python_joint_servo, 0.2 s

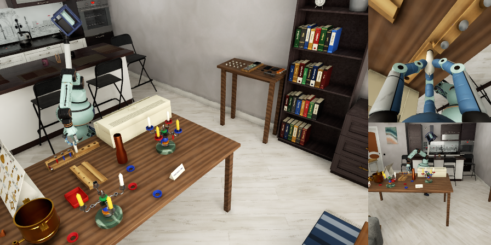R joints 100 55 71 11 55 131, -139 -624 111, -1 -1 -100, -55 83 0, 14, tips 0 -14 146, 13 7 147, -14 8 146. Torso joints 236. Base. Camera 73 -2455 1230, 29 80 -52, 93 -37 -6
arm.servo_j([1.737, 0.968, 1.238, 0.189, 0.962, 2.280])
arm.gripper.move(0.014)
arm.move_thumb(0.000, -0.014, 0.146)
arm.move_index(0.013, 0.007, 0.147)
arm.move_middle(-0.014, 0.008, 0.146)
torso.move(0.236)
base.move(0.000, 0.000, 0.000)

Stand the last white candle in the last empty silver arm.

arm.servo_j([1.737, 0.906, 1.245, 0.189, 1.021, 2.262])
arm.gripper.move(0.000)
arm.move_thumb(0.000, -0.003, 0.140)
arm.move_index(-0.003, -0.002, 0.137)
arm.move_middle(0.001, -0.001, 0.137)
